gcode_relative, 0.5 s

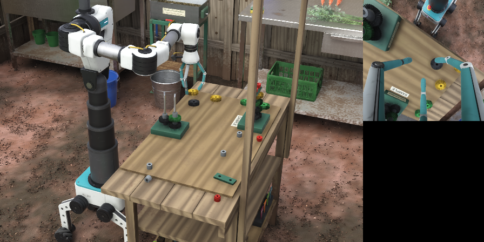R 462 115 136, -1 0 -100, -4 100 0, 73, tips 0 -43 199, 37 22 199, -37 21 199. Base. Camera 1331 -1991 1290, -34 79 -51, 92 40 0

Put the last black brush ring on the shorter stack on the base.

G91 G1 X-3.1 Y56.9 Z-62.8 A-0.2 B0.0 C0.0 S73.8
